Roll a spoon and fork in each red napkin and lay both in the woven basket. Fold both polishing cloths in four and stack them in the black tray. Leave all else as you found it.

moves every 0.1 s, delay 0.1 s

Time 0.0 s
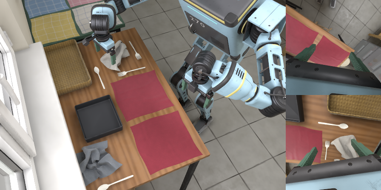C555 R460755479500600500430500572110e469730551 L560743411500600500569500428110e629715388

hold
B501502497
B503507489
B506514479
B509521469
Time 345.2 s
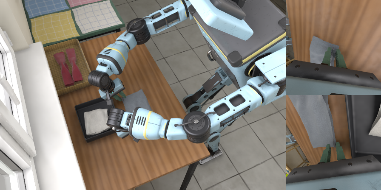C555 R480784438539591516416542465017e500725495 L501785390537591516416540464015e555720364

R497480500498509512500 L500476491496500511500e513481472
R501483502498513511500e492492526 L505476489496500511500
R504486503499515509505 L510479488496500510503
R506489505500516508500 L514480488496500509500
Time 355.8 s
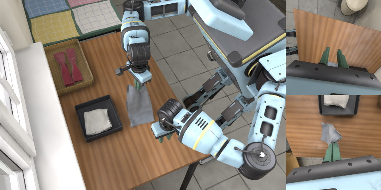C555 R500741423495600497439499579002e495702500 L528759370496600498408496461024e594704326

R498483498500488504500e501482499 L510496496500500501500
R497485499500487504500e501477502 L511496496
R497485500501487504500e501482502 L511496497499500501500
R496486500501487504500e501488500 L511497497499500501500e512495496
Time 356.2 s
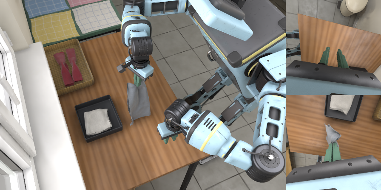C555 R500733422490599496426495567002e495694500 L533757368495600498408494461024e599703324

R496487499500487504500 L510497497
R495487499500486504500 L509496497500500501500
R494489499501486504500 L510498498500500501500
R494489499501487505500 L509497498
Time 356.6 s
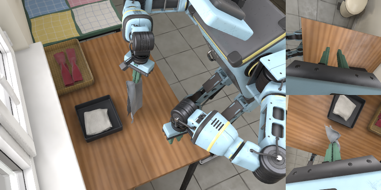C555 R498728422485599495414490551002e496690500 L537755367493600497408492462024e604702323

R494491499500487505500 L508498499499500501500
R494493499500486504500 L507498499
R493494499501486504500 L506499499
R493496499501487505500 L505499499500500501500
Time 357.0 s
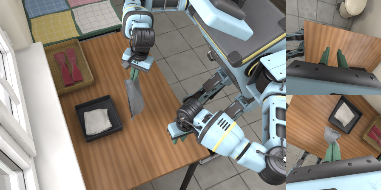C555 R495724421480598492407484533002e496688501 L541754366491600496408490462024e608702322

R493498499501488505500 L504500499
R493499499502487506500 L504500500
R493498499502487506500 L503500500
R492499498502487506500 L503500500
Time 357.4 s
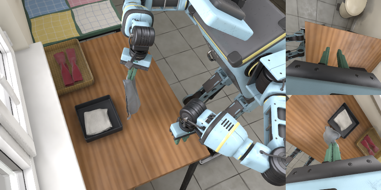C555 R492722421475596490404476514002e496687502 L543754366490599496408490462024e610702322

R491499498502488506500e501494501 L503500500
R491499498503488506500 L503500500
R491498498502487506500 L502500499
R490500498502487506500 L502500499
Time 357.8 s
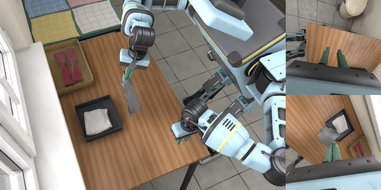C555 R489722420468594489406468495002e496685502 L544754366490599496408490462024e611702321

R490500499502488506500
R489499498502488506500 L501500500
R489499498502488506500 L501500500
R491500498502490505500
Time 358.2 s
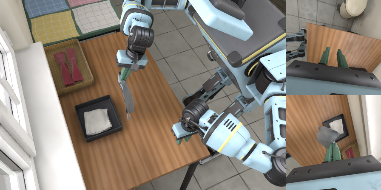C555 R484721419463592485411460476002e496685504 L544754366490599496408490462024e612702321

R494500498502492504500
R496500499501496502500
hold
hold
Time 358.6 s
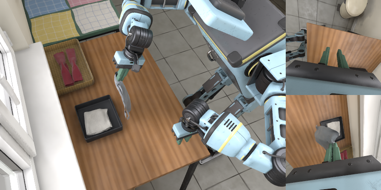C555 R481721418459590483417456465002e496685505 L545754366490599496408490462024e612702321

hold
hold
hold
hold
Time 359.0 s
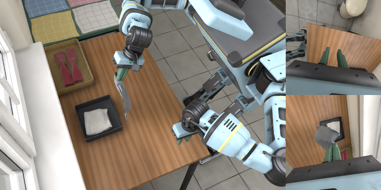C555 R481721418459590483417456465002e496686505 L545754366490599496408490462024e612702321

hold
hold
hold
hold
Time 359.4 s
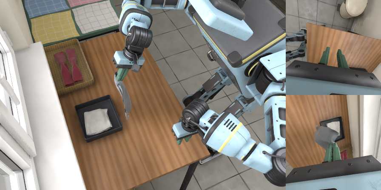C555 R481721418460590483417456465002e496686505 L545754366490599496408490462024e612702321

hold
hold
hold
hold
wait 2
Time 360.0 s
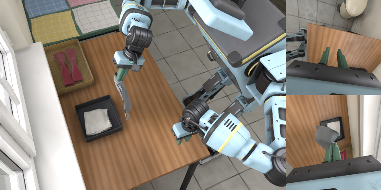C555 R481721418460590483417456465002e496686505 L545754366490599496408490462024e612702321

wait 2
R500501501
R498506502500499500500
R495511503500498501500
R492516502501498501500
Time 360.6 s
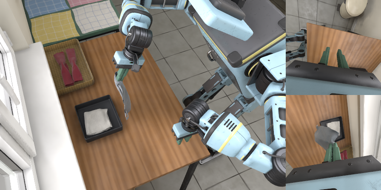C555 R481722419460590483417456465002e495686505 L545754366490599496408490462024e612702321

R489518501501498502500
R486517499500498502500
R483515497499499502500e499506501
R480512495
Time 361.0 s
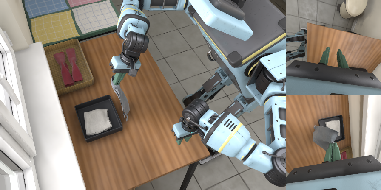C555 R476729419458589482419454462002e495690506 L545754366490599496408490462024e612702321

R478511493499500502500
R478512492
R478510491499500502500
R479510491499500502500
